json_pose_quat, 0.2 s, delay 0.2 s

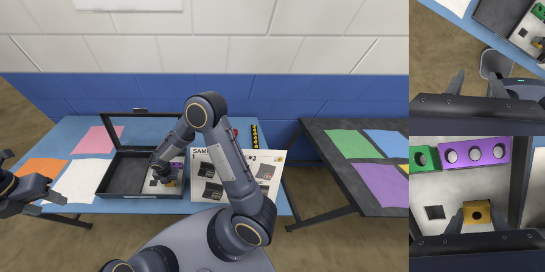R 384 15 49, 0 0 -100, -42 -91 0, 51. L 316 323 332, 0 0 -100, 1 -100 0, 50. Base. Head -24 49. Camera 44 -31 748, 60 -27 -75, -41 -91 0
{"right": {"position": [0.384, 0.015, 0.049], "rotation": [0.001, 0.977, -0.215, 0.002], "gripper": 0.051}, "left": {"position": [0.316, 0.323, 0.332], "rotation": [0.001, 1.000, 0.005, 0.000], "gripper": 0.050}, "base": [0.000, 0.000, 0.000], "head": [-0.420, 0.852]}

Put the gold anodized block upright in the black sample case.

{"right": {"position": [0.384, 0.015, 0.047], "gripper": 0.041}, "base": [0.000, 0.000, 0.001]}
